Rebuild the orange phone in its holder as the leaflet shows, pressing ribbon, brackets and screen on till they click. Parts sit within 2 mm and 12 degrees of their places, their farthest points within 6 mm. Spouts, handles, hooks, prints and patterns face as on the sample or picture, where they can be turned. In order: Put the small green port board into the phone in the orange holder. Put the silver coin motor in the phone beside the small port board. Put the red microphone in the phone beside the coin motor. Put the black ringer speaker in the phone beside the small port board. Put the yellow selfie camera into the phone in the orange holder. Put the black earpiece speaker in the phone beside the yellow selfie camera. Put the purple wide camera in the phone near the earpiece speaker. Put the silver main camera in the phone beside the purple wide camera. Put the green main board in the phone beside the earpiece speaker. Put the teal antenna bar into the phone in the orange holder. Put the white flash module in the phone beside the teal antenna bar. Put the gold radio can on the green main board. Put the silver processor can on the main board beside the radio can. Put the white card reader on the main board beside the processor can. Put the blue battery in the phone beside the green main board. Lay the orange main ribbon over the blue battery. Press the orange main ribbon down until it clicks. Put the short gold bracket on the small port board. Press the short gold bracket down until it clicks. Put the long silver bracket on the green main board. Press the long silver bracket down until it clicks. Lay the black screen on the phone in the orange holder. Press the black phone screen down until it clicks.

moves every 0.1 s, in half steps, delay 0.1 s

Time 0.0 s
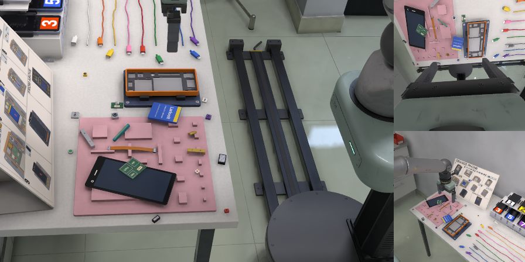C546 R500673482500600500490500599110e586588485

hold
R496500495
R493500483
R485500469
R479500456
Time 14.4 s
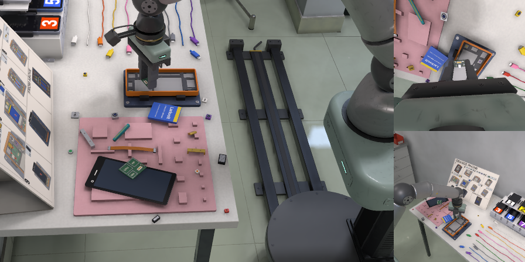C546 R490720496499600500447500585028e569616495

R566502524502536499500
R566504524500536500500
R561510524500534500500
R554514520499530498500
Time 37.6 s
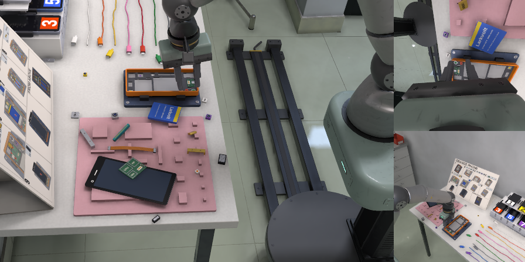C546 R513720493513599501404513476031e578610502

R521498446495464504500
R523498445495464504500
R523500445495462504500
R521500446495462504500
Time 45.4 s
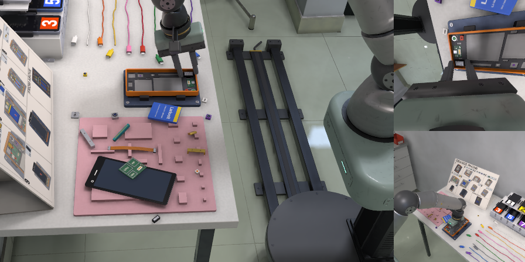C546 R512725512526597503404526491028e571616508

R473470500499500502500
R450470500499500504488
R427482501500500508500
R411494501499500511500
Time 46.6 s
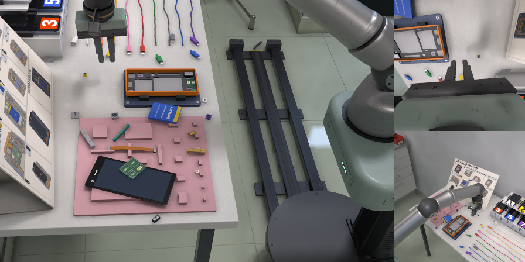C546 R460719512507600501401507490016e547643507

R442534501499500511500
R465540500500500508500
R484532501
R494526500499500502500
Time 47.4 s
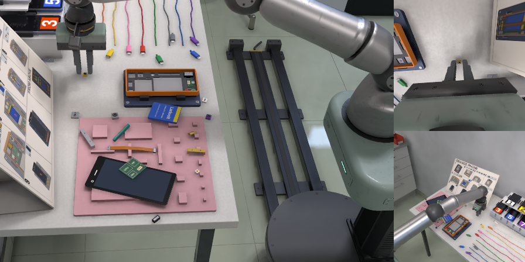C546 R449729512500600500400500490016e538660506

hold
hold
R501506502500504500500
R499510502500506500500
R501512502
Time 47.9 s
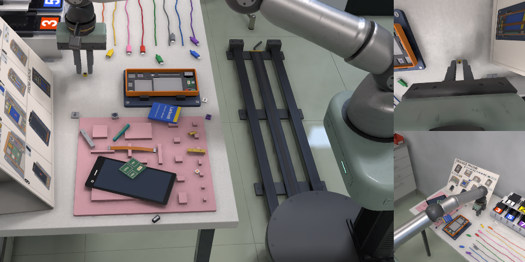C546 R449729512500600500400500491016e538660506

R500510500
R500506500
R500504500
R500502500
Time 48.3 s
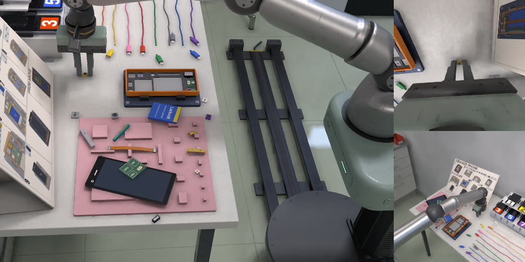C546 R449731512500600500400500493016e538661506

hold
R500500500500500500493
R500500500
hold
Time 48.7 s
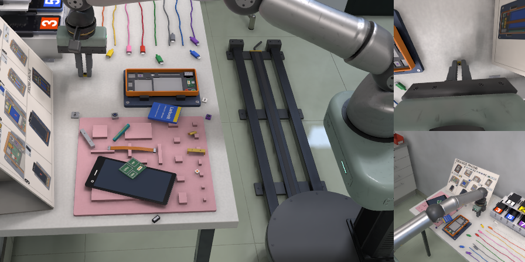C546 R449731512500600500400500493009e538661506

hold
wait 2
R502486499
R504470499
R514454492
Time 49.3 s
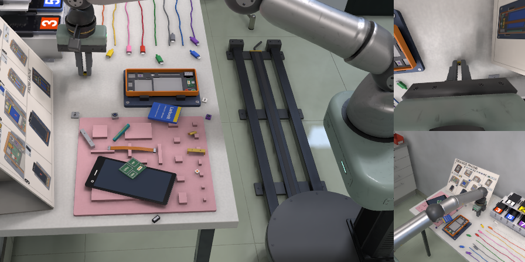C546 R449729512500600500400500493009e538660506

R530448483
R557458468500498500500
R579478458
R590492452
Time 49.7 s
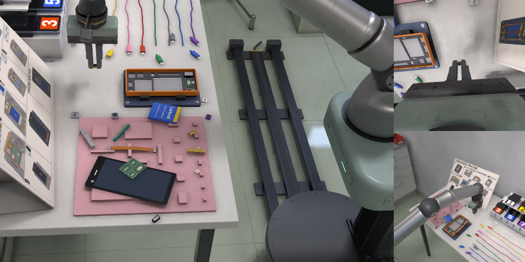C546 R458720507500600500400500492009e545645506

R587502455499498498500
R572510462
R556514471
R538514480e520480503
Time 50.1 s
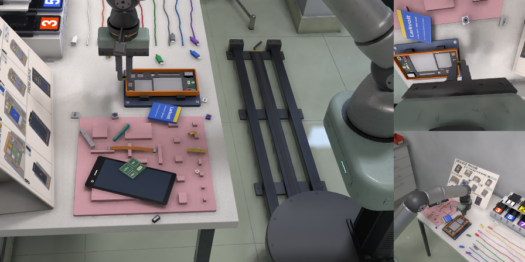C546 R476721498500600500400500491009e558627504

R522512489500498500500
R509508495
hold
hold
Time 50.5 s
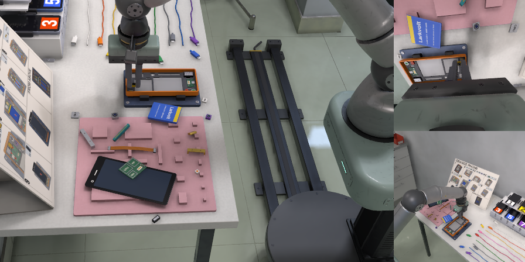C546 R480723496500600500400500490009e561624504

hold
R500508500499502498500
R500516500
R500514500
R501508502
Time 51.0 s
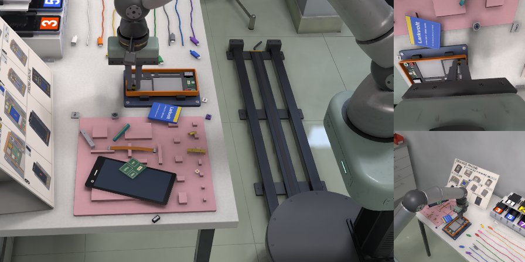C546 R480725496501600500400501491009e560625504

R501506502
R500506500
hold
hold
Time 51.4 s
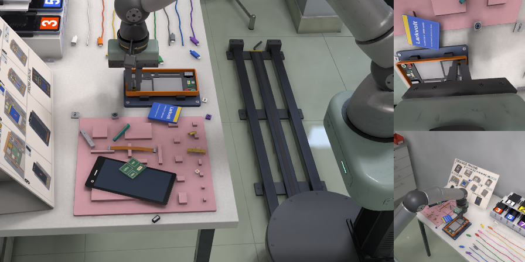C546 R480726496501600500400501491009e559625504

R500500500500500500504
hold
hold
hold
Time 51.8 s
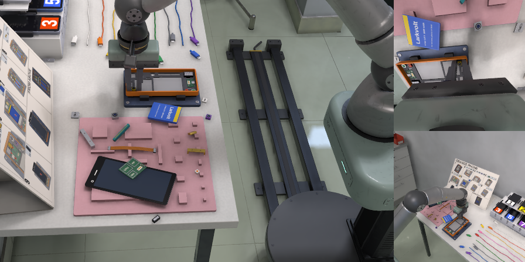C546 R480726496501600500400501491013e559625504

R500494500
R500488500
R500486500
R500490500500500500515
R496492501
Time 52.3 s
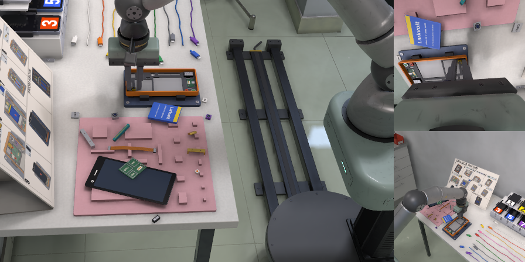C546 R480724496501600500400501491013e560625504

R492496502
R490502503
R492506502500498500500
R496512501
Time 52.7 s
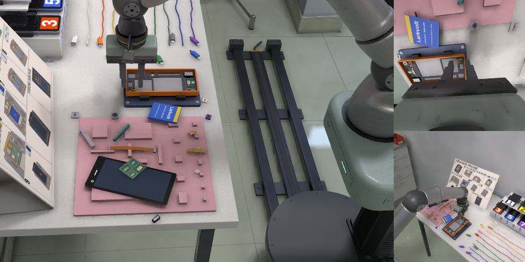C546 R479723496501600500400501491028e559625504

R496518501
R494514500
R489506499
R489502499
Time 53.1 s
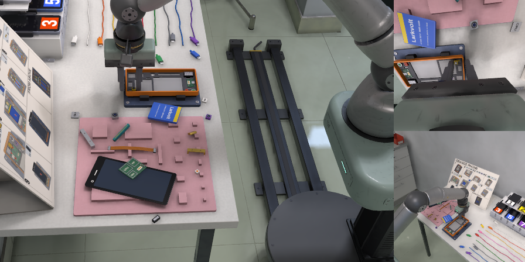C546 R478726496501600500400501490028e558627504

R490502501
R494500500
hold
R502498501
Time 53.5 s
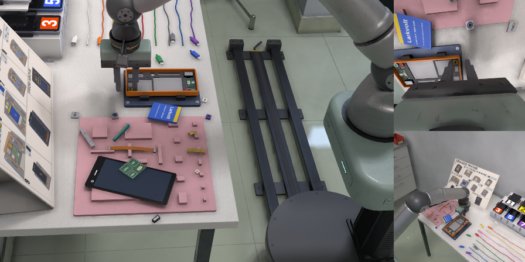C546 R476727496501600500400501490028e556629504

R506498505
R503498516
R495498525
R486498517
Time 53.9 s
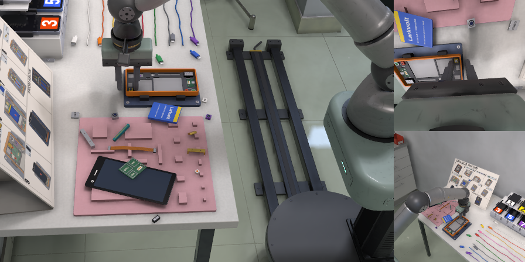C546 R476726498501600500400501490028e557628505

R482498501
R487502491
R497504488
R502504491
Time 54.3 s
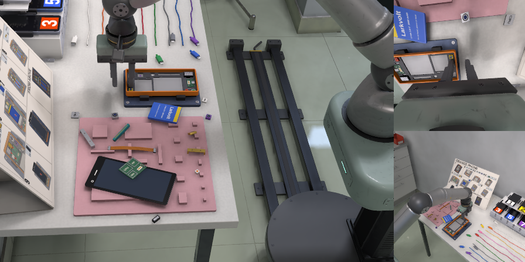C546 R473726499501600500400501490028e555630505

hold
R499498502
R502496506
R512492507
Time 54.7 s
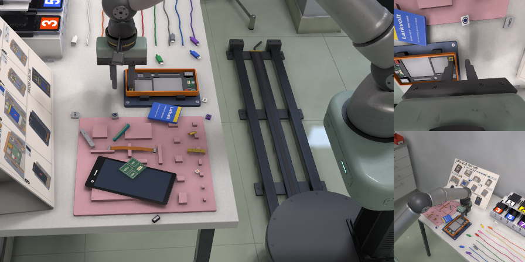C546 R473726498501600500400501490028e555630505

R520490504
R515492502
hold
hold
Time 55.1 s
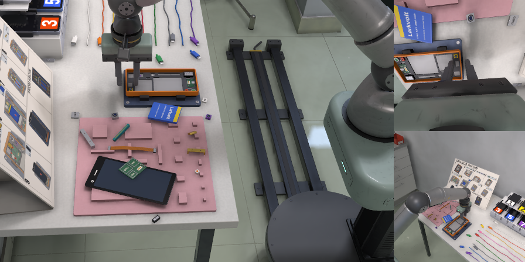C546 R476725499500600500400500490028e558628505

R500492500500500494500
R500482500502500485500
R501480498501500477500
R505480494502500472473
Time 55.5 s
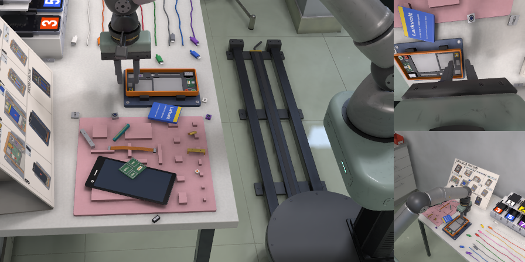C546 R476723499506600500401506490028e556629505

R507484489503500468500
R510490485505500467500
R510504485505500467500
R509512487503500468500
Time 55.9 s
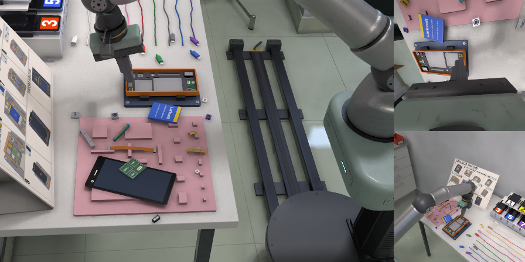C546 R478719497529596503405529491000e548639501

R506518492502500472500
R503516497502500479500
R501510498500500487500
R499506498501500496500
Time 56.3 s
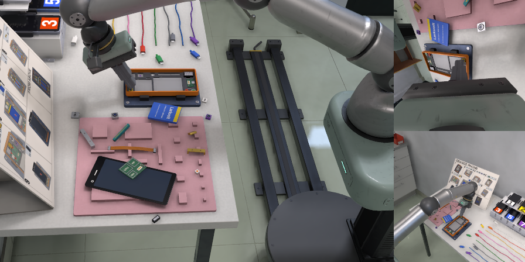C546 R479722495548588505413548492000e540653498

hold
hold
R498504501
R498506501
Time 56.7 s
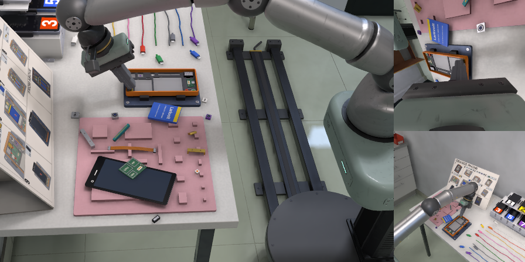C546 R479723495550587505414550492000e539655497

R498508501
hold
R502504499
R504502501
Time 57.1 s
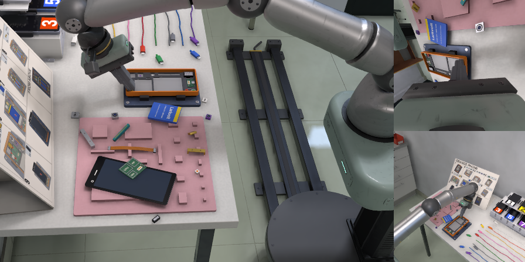C546 R479724495550587505414550492000e538656497

R504500501
R506498500
R506498500
R506498500
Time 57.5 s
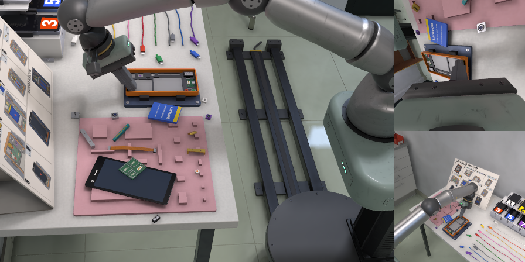C546 R480724495550587505414550492000e539655497

R506500500
R507500502
R504500501
R504500501
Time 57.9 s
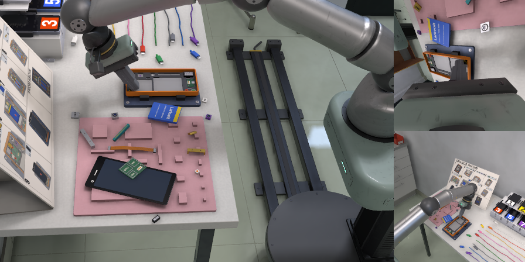C546 R481724495550587505414550492000e540652498

R504496501
R502492499499500502500
R496492499498500513500
R492494500498500528500
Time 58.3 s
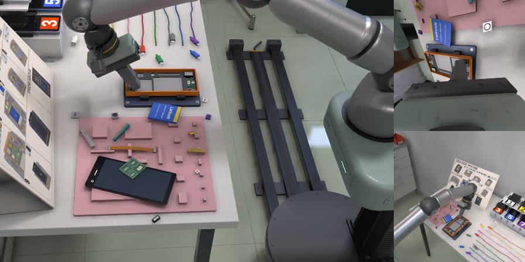C546 R482723495549587505413549492000e541651498

R492496500498500534500
R494500500498500534500
R493502498497500532500
R494502500496500535525
